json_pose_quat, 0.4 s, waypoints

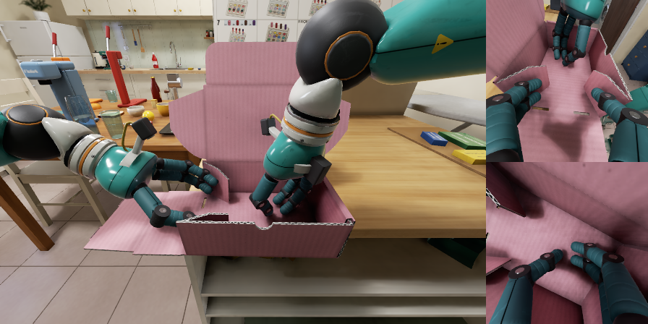R 434 -58 842, 19 12 -98, 50 -87 -1, 11, tips 0 -15 145, 12 14 147, -12 13 146. L 422 64 865, -1 -87 -49, -100 -3 7, 77, tips 0 46 146, 12 -46 147, -12 -49 146. Base. Head 0 30. Camera 198 -1 1065, 87 0 -50, 0 -100 0
{"right": {"position": [0.434, -0.058, 0.842], "rotation": [0.035, -0.960, -0.255, -0.106], "gripper": 0.011, "thumb": [0.000, -0.015, 0.145], "index": [0.012, 0.014, 0.147], "middle": [-0.012, 0.013, 0.146]}, "left": {"position": [0.422, 0.064, 0.865], "rotation": [0.373, 0.631, -0.588, 0.341], "gripper": 0.077, "thumb": [0.000, 0.046, 0.146], "index": [0.012, -0.046, 0.147], "middle": [-0.012, -0.049, 0.146]}, "base": [0.000, 0.000, 0.000], "head": [-0.002, 0.522]}

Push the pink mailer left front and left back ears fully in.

{"right": {"position": [0.433, -0.058, 0.833], "rotation": [0.039, -0.961, -0.254, -0.105], "gripper": 0.016, "middle": [-0.012, 0.023, 0.150]}, "left": {"position": [0.424, 0.116, 0.865], "rotation": [0.372, 0.631, -0.589, 0.341], "gripper": 0.072, "thumb": [0.000, 0.045, 0.146], "index": [0.012, -0.043, 0.147], "middle": [-0.012, -0.043, 0.146]}}
